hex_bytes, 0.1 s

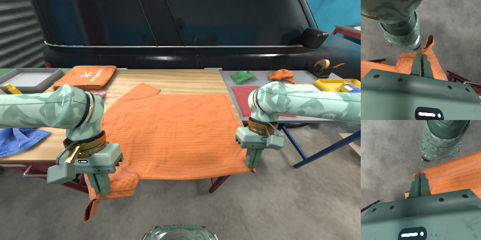R 228 386 152, 0 90 -44, -100 0 1, 3. L -195 342 68, 0 88 -47, -100 0 0, 4. Base. Head 0 49. Camera 1249, 0 75 66, 100 0 0

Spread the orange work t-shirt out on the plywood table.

7E27FF7C380782A7F4FFF7D08007838017D2800F24800800800800800
